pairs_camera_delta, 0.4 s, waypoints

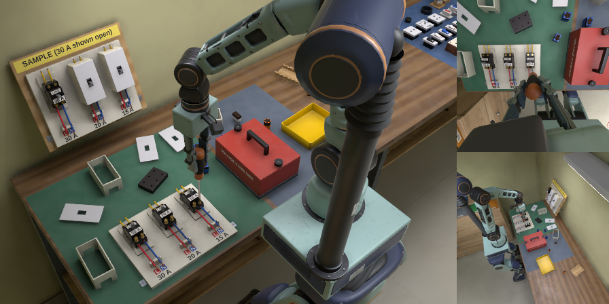R -76 19 1246, -1 70 72, 60 -57 56, 32. Base. Camera 1920, 1 -70 -71

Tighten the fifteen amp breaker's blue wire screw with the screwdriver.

position x=-4 y=+3 z=+2 rotation rx=-0.4 ry=+38.8 rz=+39.3 grip=-32
